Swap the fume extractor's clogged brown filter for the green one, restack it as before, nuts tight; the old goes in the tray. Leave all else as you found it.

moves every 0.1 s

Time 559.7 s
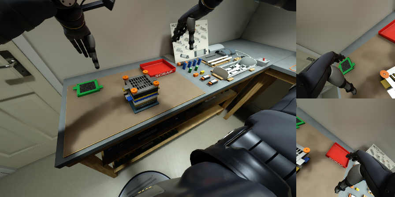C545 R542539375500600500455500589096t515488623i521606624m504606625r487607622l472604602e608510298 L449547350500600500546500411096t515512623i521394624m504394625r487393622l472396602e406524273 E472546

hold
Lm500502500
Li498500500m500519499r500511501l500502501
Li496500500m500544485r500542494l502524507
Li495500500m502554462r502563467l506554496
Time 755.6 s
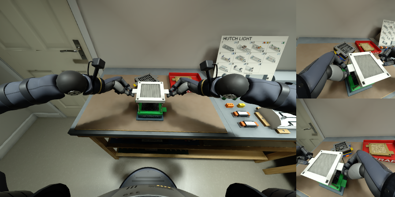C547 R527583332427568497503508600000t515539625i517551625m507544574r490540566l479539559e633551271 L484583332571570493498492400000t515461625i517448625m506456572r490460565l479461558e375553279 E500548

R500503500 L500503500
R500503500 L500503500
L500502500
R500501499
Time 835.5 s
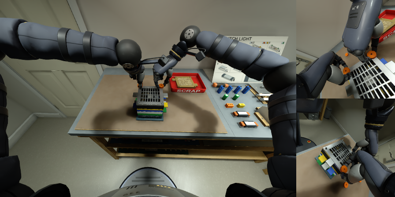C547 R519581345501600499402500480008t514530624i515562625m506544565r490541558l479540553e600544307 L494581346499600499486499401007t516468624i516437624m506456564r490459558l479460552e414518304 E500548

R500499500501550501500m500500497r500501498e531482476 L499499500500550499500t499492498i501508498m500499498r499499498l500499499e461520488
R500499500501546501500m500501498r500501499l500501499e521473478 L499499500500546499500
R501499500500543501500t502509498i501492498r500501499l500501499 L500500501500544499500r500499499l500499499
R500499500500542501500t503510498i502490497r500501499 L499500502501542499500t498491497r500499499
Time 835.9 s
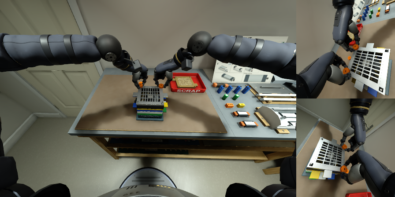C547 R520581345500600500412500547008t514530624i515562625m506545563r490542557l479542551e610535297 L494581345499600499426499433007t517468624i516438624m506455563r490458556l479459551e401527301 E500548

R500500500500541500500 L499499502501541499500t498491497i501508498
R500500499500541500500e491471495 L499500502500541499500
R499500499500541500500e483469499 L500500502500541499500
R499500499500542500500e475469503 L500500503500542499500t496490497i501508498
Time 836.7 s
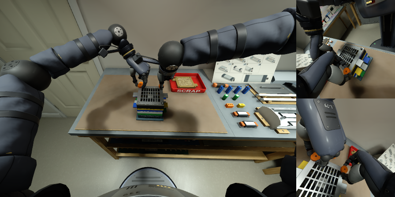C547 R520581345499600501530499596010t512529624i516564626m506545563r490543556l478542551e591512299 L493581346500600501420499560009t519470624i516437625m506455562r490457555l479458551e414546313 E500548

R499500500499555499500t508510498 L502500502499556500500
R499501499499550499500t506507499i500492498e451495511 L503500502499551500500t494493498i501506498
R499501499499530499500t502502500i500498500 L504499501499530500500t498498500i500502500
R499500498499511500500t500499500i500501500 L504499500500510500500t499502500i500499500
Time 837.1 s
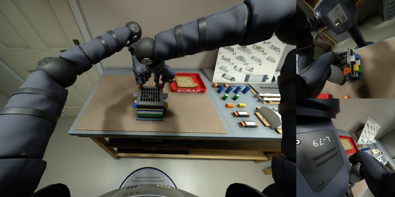C547 R520581345500600501577499564011t512529624i516565626m506545563r489543556l478542551e573508303 L493581346500600500465500594009t522470624i515436625m506455562r490457555l479458551e433546318 E500548

Rt499498500i500502500 Lt498503500i500498500
R501500498t499497500i500502500 Lt497504500i500497500
Rt500496500i500504500m500500501r500500501 L502500500500501500500t498504500i500496500m500500501r500500501
Rt502494500i500507499m500499505r501498503l500499501 Lt497505500i500495500m500501505r500501502l500502503
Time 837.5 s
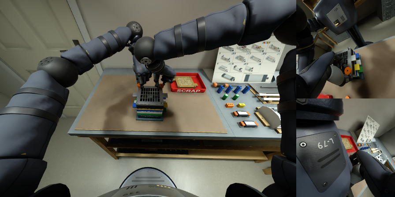C547 R519581345500600501577500564017t512525624i516569626m506545564r490543556l478542551e572509304 L493581346500600500467500594016t519475624i515432625m506455563r490457556l479459551e433546318 E500548

Ri499505499m500498507r501498506l501498505 Lt497504500i500496500m500502507r500502506l500502505
Rt502497500m500499507r500499504l500498504 Lt497503500i500497500m500501507r500501504
Rt502499500i499500500m500500506 Lt498501500m500500506r500501506
Rr500500502l501498503 Li500499500m500499504r500501505l500500502
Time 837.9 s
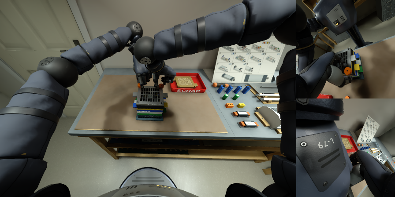C547 R519581345500600500577500564022t514521624i515573625m506543572r490541561l478539555e572509304 L493581346500600500467500594021t516479624i515428625m506457572r490459563l478461556e434546318 E500548

Rl501499503 Lt499500500m500500502
Rm500500501r500500502 Lm500500502r500500502l500500502
Rr500500502 Lr500500501
Rr500500502l500500501 Ll501500502
Rr500500502l500500501
R500500500
Rr500499501l500501501
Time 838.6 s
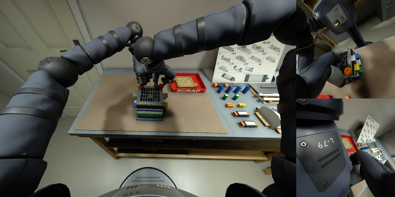C547 R519581345500600500577500564022t515521624i515573625m506543574r490541566l479539559e572509304 L493581346500600500466500594021t515479624i515428625m506457574r490460566l479461559e434546318 E500548

Rr500499501
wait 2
R500498500 L500497501
R500495500 L500494501
R500493501 L500492502e502491499
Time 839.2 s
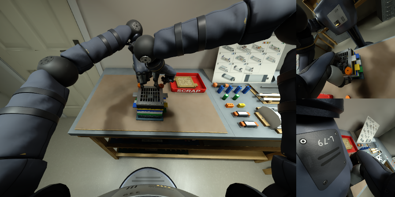C547 R519580345500600500577500564022t515521624i515573625m506543574r490540566l478539560e572508303 L493579346500600500467500594021t515479624i515428625m506457574r490460566l479461559e434546318 E500548

R500493501500499500500 L500492503500499500500e503487499
R500492503500494499500 L499492505500496500500e500489498
R499492505500489500500 L499493508500492500500e500493499
R498493507500485500500 L499495512500488500500e499496499
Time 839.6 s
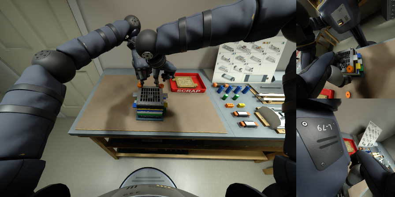C547 R519576347500600500569500572022t515521624i515573625m506543574r490540566l478539560e574507302 L493576349500600500458500591021t515479624i515428625m506457574r490460566l479461559e435541318 E500548

R499495509500483500500 L499498514500486500500e499499500
R498497511500482500500 L499500515500486500500e500499500
R498499513501481500500 L499502515500486500500
R497500514501481500500 L499503516500486500500
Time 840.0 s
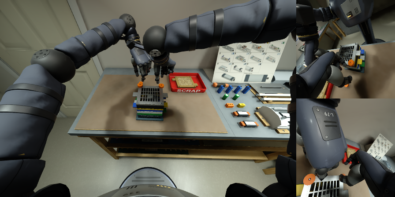C547 R518575352500600501546499589022t515521624i515573625m506543574r490540566l478539560e579509302 L493576356500600500440500580021t515479624i515428625m506457574r490460566l479461559e435541318 E500548

R497502514500482500500 L499505518501486500500
R498504514500482501500 L499505518501487500500
R498505514500482501500e512508501 L499505518500487500500
R498508514500482500500 L499505518500486500500
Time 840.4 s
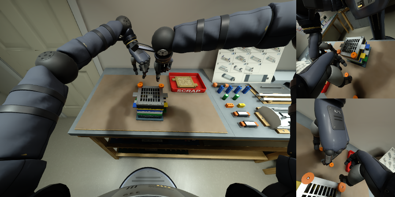C547 R517577358500600500520500598022t515521624i515573625m506543574r490540566l478539560e585513302 L492579364500600499425500566021t515479624i515428625m506457574r490460566l479461559e436542318 E500548

R497509513501482500500 L498506517501486500500
R497511512501482500500 L498506517501486500500
R498512510500482500500 L498507518500486500500
R499513509500481501500 L499508517500486500500
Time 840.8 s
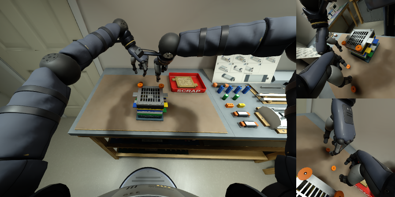C547 R516582363500600500492500600022t515521624i515573625m506543574r490540566l478539560e589519304 L491582372500600500412500548021t515479624i515428625m506457574r490460566l479461559e437544318 E500548

R499513508500481501500 L500509516500486500500
R499514506500482500500e509511501 L499510515501487500500
R499515505500482500500 L499511514501487500500
R499515505500482500500 L498513513500486500500
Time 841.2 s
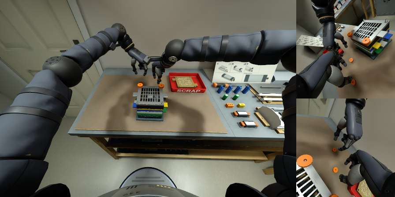C547 R516589366500600500464500593022t515521624i515573625m506543574r490540566l478539560e594525305 L491587378500600500404500529021t515479624i515428625m506457574r490460566l479461559e437546319 E500548

R499516504500482501500 L499514513500486500500
R499515504500482501500 L499515511501486500500
R500514504500482500500 L499515510501486500500
R500513503501482500500 L499515508500486499500
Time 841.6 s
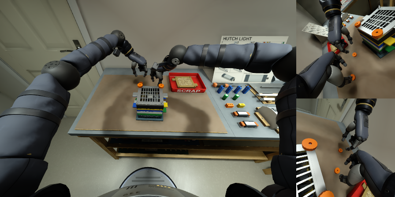C547 R515596368500600500440500580022t515521624i515573625m506543574r490540566l478539560e596533306 L491593383500600500400500507021t515479624i515428625m506457574r490460566l479461559e433549318 E500548

R499513502501481500500 L499515508500486499500
R499512502500481500500 L500514507500486500500
R500512502500482500500 L500514506500487500500e490503498
R500511502500482500500 L500513505501487500500e487500496
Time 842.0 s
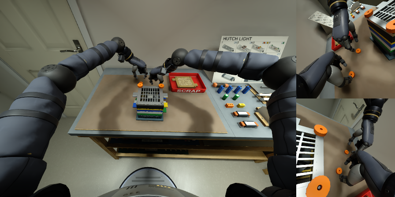C547 R515601369500600500420500560022t515521624i515573625m506543574r490540566l478539560e597541308 L491600386500600499401500486021t515479624i515428625m506457574r490460566l479461559e429552318 E500548

R500509502500481500500 L499511504501486500500
R500508501500481500500 L499509503500486500500
R500508501500482500500e495514504 L499509503500487500500
R500507501500485500500 L500508502500489500500
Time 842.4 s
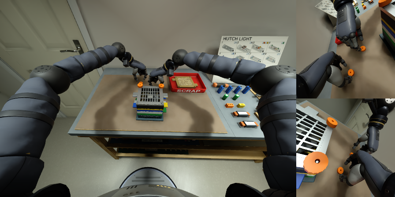C547 R515605370500600499407500536022t515521624i515573625m506543574r490540566l478539560e596549310 L490604388500600500406500466021t515479624i515428625m506457574r490460566l479461559e424552317 E500548

R500506500501490500500 L500507501500492500500
R500505500501495500500 L500506501
R500504500 L500504501
L501502500
